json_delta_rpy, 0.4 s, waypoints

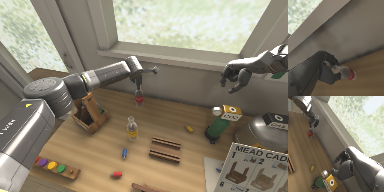R 374 -341 361, 0 0 -100, 99 17 0, 11, tips 15 29 124, 15 65 126, 6 44 74, -10 40 66, -22 39 60. L 622 -27 174, 0 1 -100, -99 11 0, 20, tips 15 -29 124, 24 -64 125, 6 -64 125, -10 -40 66, -22 -39 59. Base. Head -5 46. Camera 73 -10 657, 69 -6 -72, -9 -100 0

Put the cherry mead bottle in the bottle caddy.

{"right": {"position": {"x": -0.1, "y": -0.1, "z": 0.0}, "rotation": {"roll": -0.1, "pitch": -0.1, "yaw": 0.0}, "thumb": {"thumb_x": 0.2, "thumb_y": 0.6, "thumb_z": 0.0}, "index": {"index_x": -0.1, "index_y": -0.3, "index_z": -0.1}, "middle": {"middle_x": -0.3, "middle_y": 0.4, "middle_z": -0.4}, "ring": {"ring_x": -0.1, "ring_y": 0.0, "ring_z": 0.0}, "little": {"little_x": 0.2, "little_y": 0.0, "little_z": 0.1}}, "left": {"position": {"x": -0.1, "y": 0.1, "z": 0.2}, "grip": 0.02, "thumb": {"thumb_x": 2.2, "thumb_y": -20.2, "thumb_z": -6.3}, "index": {"index_x": -1.7, "index_y": 10.8, "index_z": -3.0}, "middle": {"middle_x": 0.1, "middle_y": 10.9, "middle_z": -3.4}, "ring": {"ring_x": 0.0, "ring_y": 0.0, "ring_z": -5.1}, "little": {"little_x": 0.8, "little_y": -0.5, "little_z": -3.5}}}
